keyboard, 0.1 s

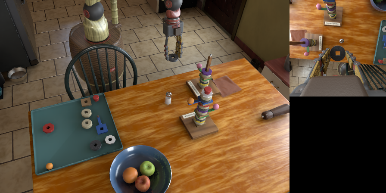R 158 819 1067, 7 99 -15, -89 -1 -46, 57. Base. Camera 1130, 1 73 68, 100 -1 0

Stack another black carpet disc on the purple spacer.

> d23 r5 w6 e1 x9
